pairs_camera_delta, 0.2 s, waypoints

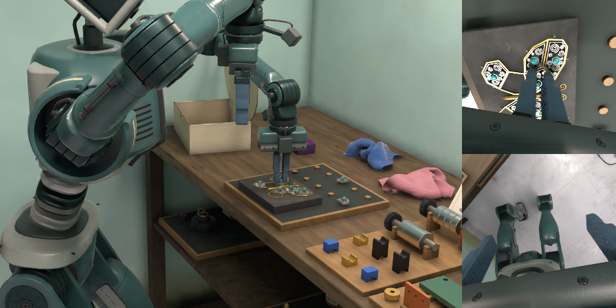R 21 -83 1367, -1 94 35, -4 35 -94, 110. L 119 55 1854, -1 94 35, 99 -3 13, 8. Base. Camera 1567, 1 -94 -35

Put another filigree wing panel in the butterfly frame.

L: position x=+0 y=+2 z=+1 rotation rx=-0.2 ry=+0.4 rz=+0.1 grip=+7 | base forward=+0 left=+0 turn_left=-0.1
